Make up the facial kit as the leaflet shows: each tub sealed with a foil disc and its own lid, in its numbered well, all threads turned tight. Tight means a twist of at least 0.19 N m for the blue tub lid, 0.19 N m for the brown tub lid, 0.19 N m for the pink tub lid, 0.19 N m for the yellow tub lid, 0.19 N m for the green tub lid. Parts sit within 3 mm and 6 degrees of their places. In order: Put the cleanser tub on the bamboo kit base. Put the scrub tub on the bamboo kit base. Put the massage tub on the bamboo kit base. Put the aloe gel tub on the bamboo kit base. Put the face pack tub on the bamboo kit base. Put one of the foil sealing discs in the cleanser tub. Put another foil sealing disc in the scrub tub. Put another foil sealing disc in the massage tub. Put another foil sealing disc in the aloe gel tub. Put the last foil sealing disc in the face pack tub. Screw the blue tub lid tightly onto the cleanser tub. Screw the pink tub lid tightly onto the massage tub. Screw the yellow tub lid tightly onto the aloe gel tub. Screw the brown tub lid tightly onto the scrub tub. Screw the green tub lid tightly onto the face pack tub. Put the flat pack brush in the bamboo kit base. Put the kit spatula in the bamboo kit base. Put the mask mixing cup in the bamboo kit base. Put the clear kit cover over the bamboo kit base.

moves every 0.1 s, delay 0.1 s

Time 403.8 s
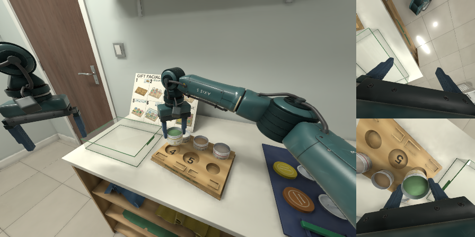C529 R494577351500600499406500466064e556533310 L412559321500600500413500450110e373517258

R499509501
R500503500
hold
hold
R500509500
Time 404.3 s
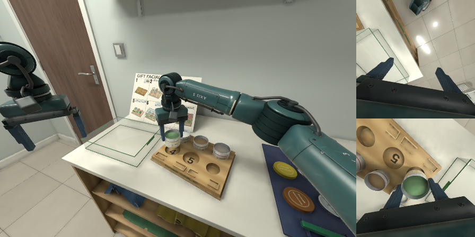C529 R493580351500600500406500466064e554535310 L412559321500600500413500450110e373517258

R500517501
R501519501
R500514501
R500511500
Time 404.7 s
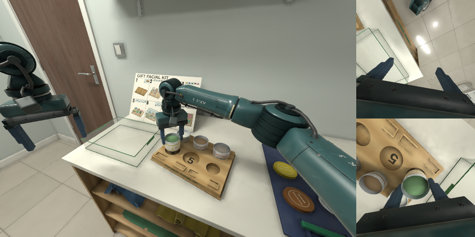C529 R493585351500600499406500466064e555538310 L412559321500600500413500450110e373517258

R500509500
R500508501
R500508501
R500509500
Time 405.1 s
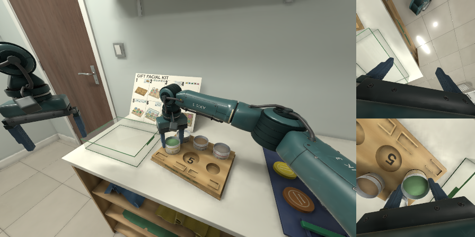C529 R493590351500600500406500466064e555540311 L412559321500600500413500450110e373517258

R500509500
R500506500
hold
hold
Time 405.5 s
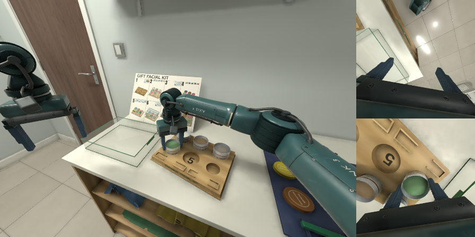C529 R493593351500600500406500466064e555542311 L412559321500600500413500450110e373517258

R500501500501500500512
hold
hold
hold
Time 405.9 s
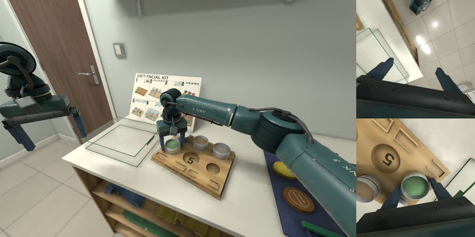C529 R493593351500600500406500466076e555542311 L412559321500600500413500450110e373517258

R500493500
R500482500
R506474499500501500504
R516472498
